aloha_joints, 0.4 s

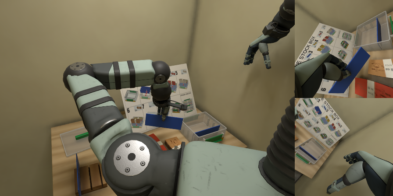R joints 145 3 40 57 52 -55 -56, 580 -99 383, -11 -16 -98, 87 47 -18, 81, tips 13 -10 103, 18 89 104, 3 90 105, -11 90 102. L joints 111 52 82 124 79 20 -20, 482 215 146, 0 3 -100, -100 1 0, 0, tips 13 -33 105, 18 -45 106, 3 -44 105, -11 -42 102. Torso joints 643. Base. Camera -138 148 584, 85 19 -49, 24 -97 3
[1.942, 0.909, 1.429, 2.170, 1.387, 0.351, -0.354, 0.00, 0.013, -0.033, 0.105, 0.018, -0.045, 0.106, 0.003, -0.044, 0.105, -0.011, -0.042, 0.102, 2.531, 0.051, 0.698, 0.992, 0.904, -0.952, -0.983, 1.00, 0.013, -0.010, 0.103, 0.018, 0.089, 0.104, 0.003, 0.090, 0.105, -0.011, 0.090, 0.102, 0.643, 0.000, 0.000, 0.000]

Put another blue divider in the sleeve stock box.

[2.126, 0.262, 1.085, 1.702, 1.306, 0.165, 0.090, 0.00, 0.012, -0.042, 0.102, 0.017, -0.039, 0.104, 0.003, -0.042, 0.104, -0.010, -0.040, 0.102, 2.532, 0.052, 0.703, 0.996, 0.907, -0.948, -0.983, 1.00, 0.013, -0.010, 0.103, 0.018, 0.089, 0.104, 0.003, 0.090, 0.105, -0.011, 0.090, 0.102, 0.644, 0.000, 0.000, 0.000]
